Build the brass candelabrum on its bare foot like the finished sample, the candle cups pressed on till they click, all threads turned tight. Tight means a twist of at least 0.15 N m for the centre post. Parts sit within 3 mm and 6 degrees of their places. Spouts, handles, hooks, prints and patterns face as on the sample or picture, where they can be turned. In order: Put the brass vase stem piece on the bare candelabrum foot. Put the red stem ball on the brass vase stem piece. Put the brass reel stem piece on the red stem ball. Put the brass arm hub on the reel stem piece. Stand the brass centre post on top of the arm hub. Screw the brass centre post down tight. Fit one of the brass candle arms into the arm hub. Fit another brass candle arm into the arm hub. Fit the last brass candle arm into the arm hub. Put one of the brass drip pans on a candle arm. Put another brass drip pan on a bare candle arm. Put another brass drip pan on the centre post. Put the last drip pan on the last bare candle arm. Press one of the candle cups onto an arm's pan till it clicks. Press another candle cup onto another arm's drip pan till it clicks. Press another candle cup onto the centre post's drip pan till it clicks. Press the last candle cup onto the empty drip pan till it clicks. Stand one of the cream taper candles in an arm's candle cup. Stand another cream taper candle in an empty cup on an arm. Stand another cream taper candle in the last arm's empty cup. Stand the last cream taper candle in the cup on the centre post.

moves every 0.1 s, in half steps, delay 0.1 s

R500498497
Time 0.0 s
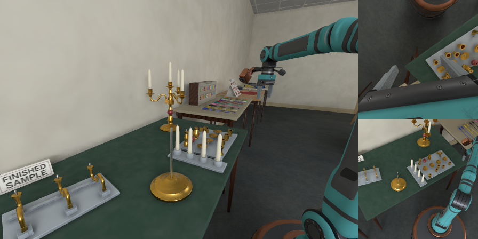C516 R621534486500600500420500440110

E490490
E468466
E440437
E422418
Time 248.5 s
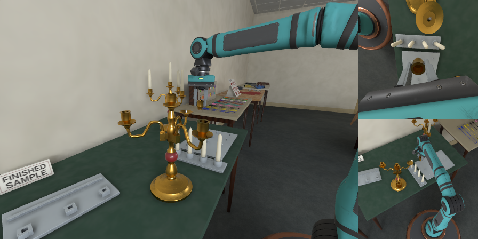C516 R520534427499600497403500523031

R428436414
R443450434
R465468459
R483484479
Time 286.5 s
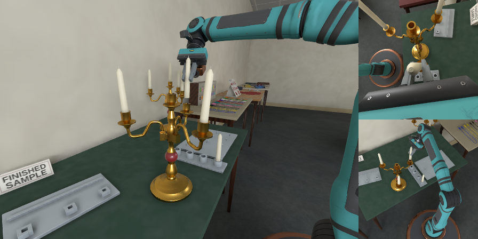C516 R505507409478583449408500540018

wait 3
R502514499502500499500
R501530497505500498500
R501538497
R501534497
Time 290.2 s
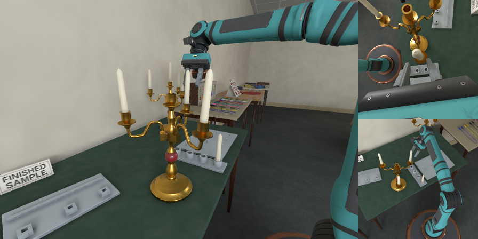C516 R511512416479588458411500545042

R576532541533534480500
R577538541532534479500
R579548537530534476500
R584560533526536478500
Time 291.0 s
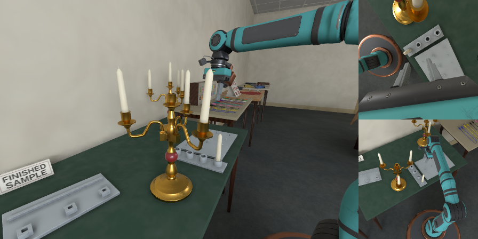C516 R536530427487599489435500576042

R546628465485526522500
R538628456483522527500
R529628450481520531500
R525624450481518533500
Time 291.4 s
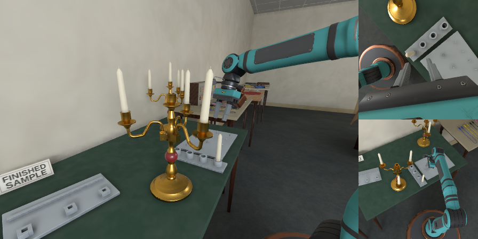C516 R543551421474595484447500585042

R521606454484514530500
R518582464486512524500
R511550479491508516500
R506524489
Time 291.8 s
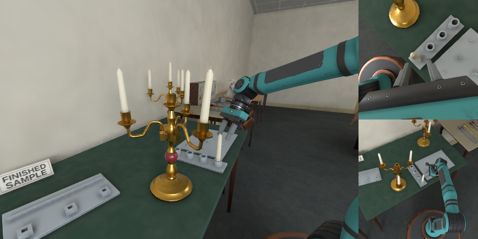C516 R546569415457588478454500589042

hold
hold
hold
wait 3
R490516493
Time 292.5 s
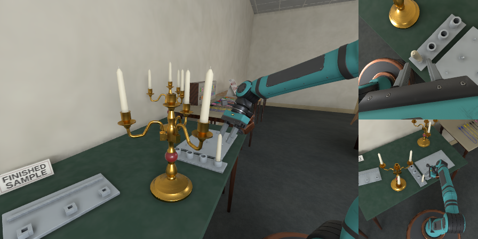C516 R547571414455587478456500590042

R480534486
R473550482
R473554482
R476546486
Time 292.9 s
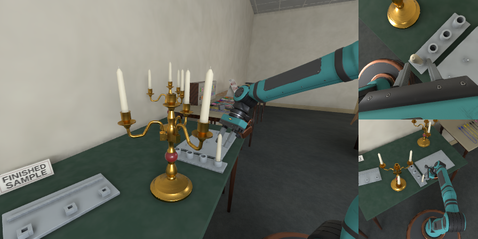C516 R544576412455587478456500590042

R481536488
R488522492
hold
hold
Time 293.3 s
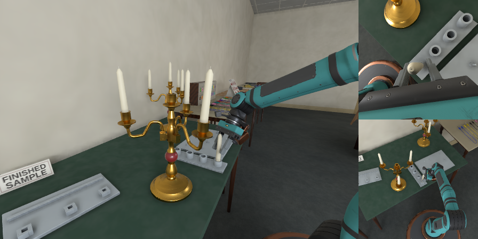C516 R540582411455587478456500590042

hold
R503498499500500500492
hold
R501498498500500500492
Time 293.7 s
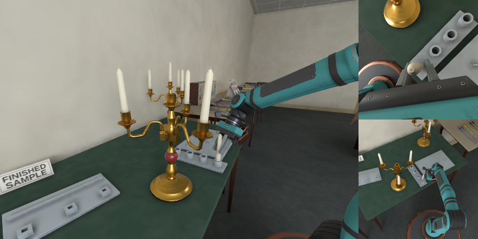C516 R540582410455587478456500590034

hold
R501498498500500500492
hold
R501498498500500500492
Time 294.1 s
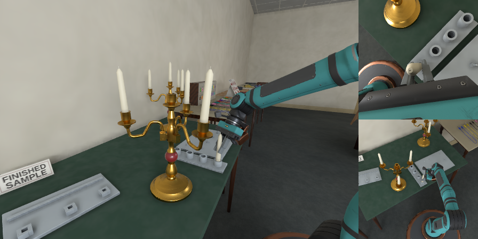C516 R540582410455587478456500590019

hold
hold
hold
R502474501
R502448501
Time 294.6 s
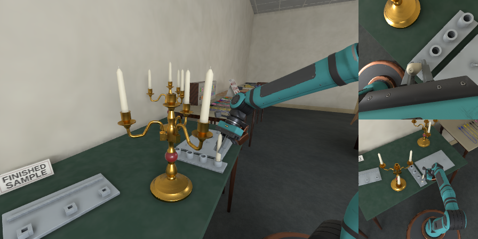C516 R540582410455587478456500590018

R500424500
R501416498
R497414496
R493412492
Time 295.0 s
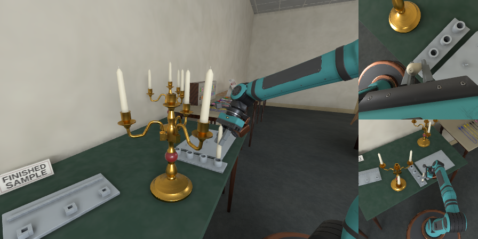C516 R540571411455587478456500590018

R478404482
R462396472
R449388464
R442384460
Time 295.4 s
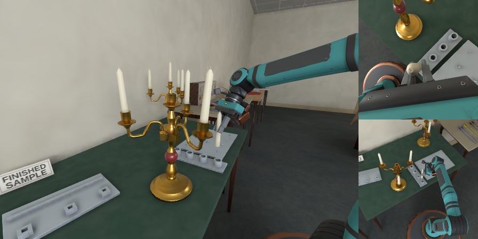C516 R536556408456587478456500590018

R439382457
R437382456
R438382454
R438382454
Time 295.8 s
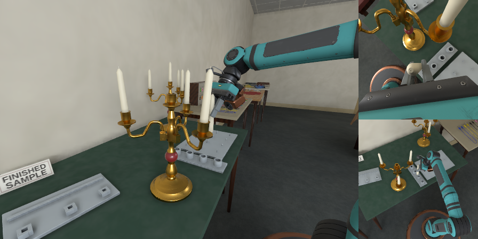C516 R526537401456587478456500590018

R438382454498498504500
R437382456
R439382456
R437382455
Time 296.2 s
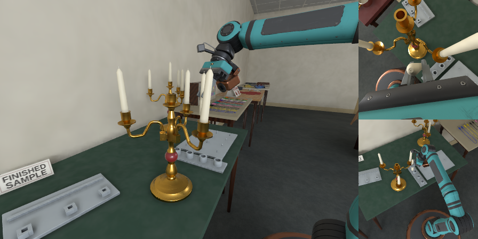C516 R516518394455587478455500589018

R434386453
R428394448
R418412441
R411432437
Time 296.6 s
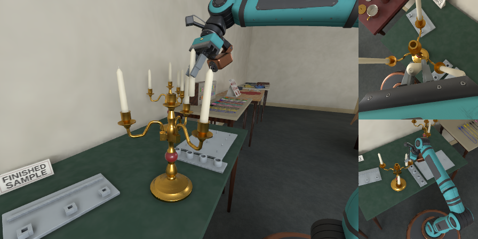C516 R505500387455587477455500589018

R416456440
R429476449498500504500
R456490467
hold
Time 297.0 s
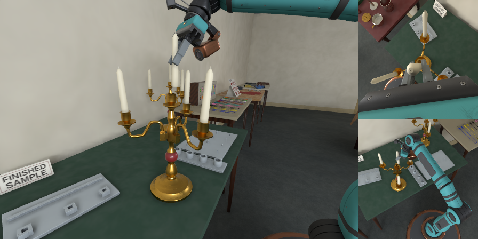C516 R491493377455586477455500589018

R496498494
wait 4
R504498500
hold
hold
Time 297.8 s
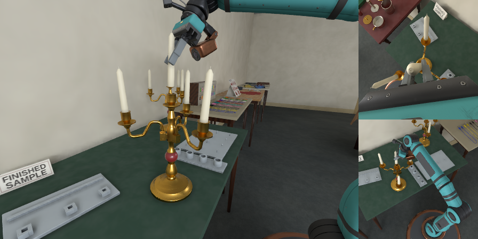C516 R490493376454586477455500589018

hold
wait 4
R502514501501500498500
R500530500503500495500
R500538500
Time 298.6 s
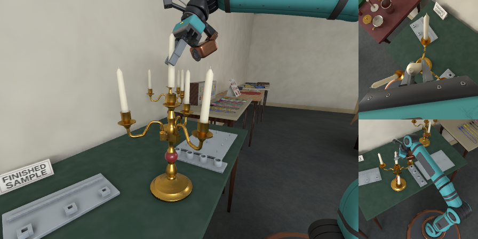C516 R490494376454586477455500589018

R501532498
R504526497
R504520497
R503514499
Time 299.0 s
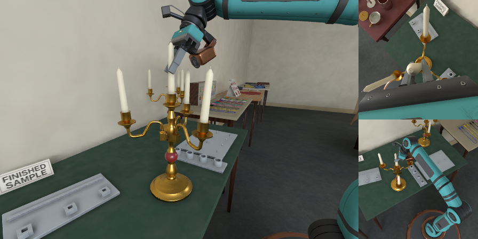C516 R490500376456587478455500589018

hold
hold
hold
R502514501
R503524499
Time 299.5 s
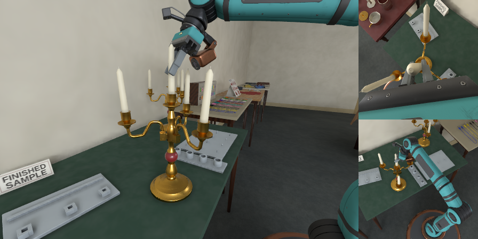C516 R490501376456587478455500589018

R503532499
R503532499
R503524499
hold
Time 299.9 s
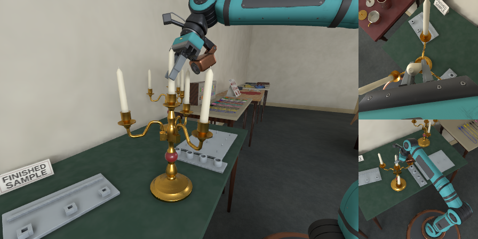C516 R490504376455586478455500589018

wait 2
R501508498
R503504499500500496524
R503502499
hold
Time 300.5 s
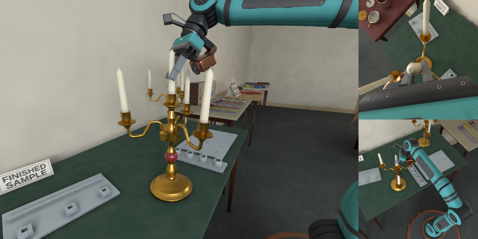C516 R490504376455586477455500589021

hold
hold
hold
R517468506
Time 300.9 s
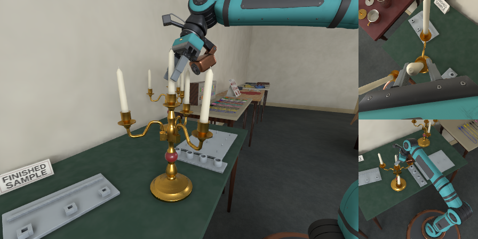C516 R490505376456587478455500589042

R535442515
R565420530
R590418543
R610426553
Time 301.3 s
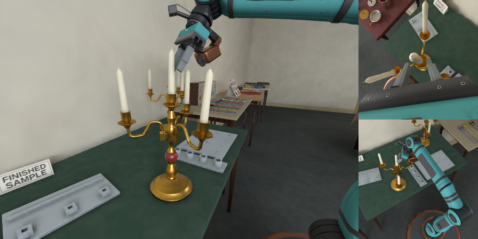C516 R496497379456587478455501589042

R617434556502500501540
R605448550500500500540
R585458540500500500540
R555474525500500500538
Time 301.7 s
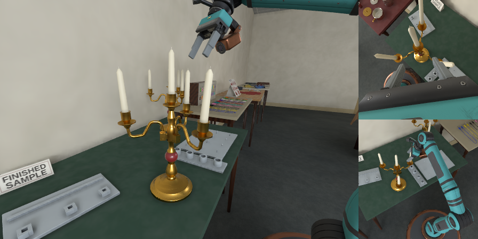C516 R514486388456587478455500589082

hold
hold
R503498499
hold
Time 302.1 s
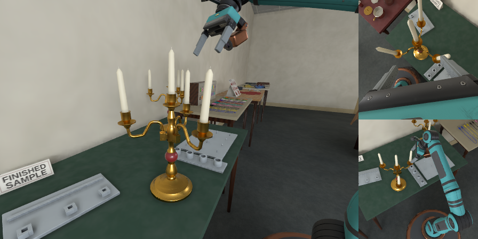C516 R519484391456587478455500589109

hold
hold
hold
hold
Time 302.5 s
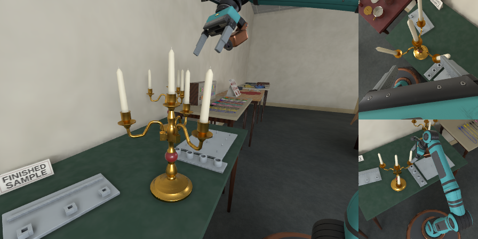C516 R519484391456587478455500589109

hold
hold
hold
hold
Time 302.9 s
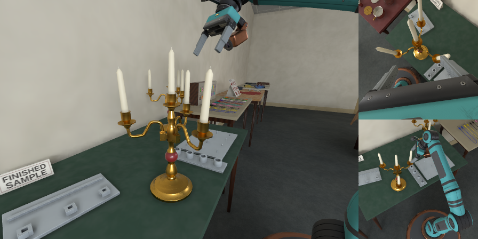C516 R519484391456587478455500589109

done
